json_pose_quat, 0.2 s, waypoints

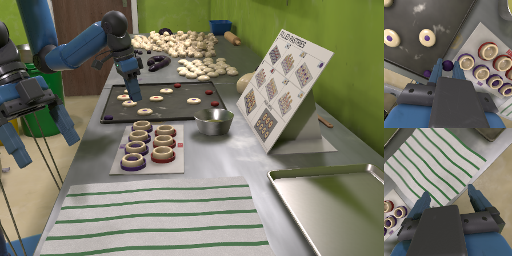R 395 -478 171, 50 -27 -82, -48 -88 0, 94. L 436 81 95, 18 9 -98, 46 -89 0, 28. Base. Camera 681 -1099 456, -5 93 -37, 100 5 -1
{"right": {"position": [0.395, -0.478, 0.171], "rotation": [0.074, 0.925, -0.236, 0.287], "gripper": 0.094}, "left": {"position": [0.436, 0.081, 0.095], "rotation": [0.025, -0.966, -0.237, -0.099], "gripper": 0.028}, "base": [0.000, 0.000, 0.000]}

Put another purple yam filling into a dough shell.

{"left": {"position": [0.450, 0.027, 0.092], "rotation": [0.014, -0.983, -0.157, -0.092], "gripper": 0.026}}
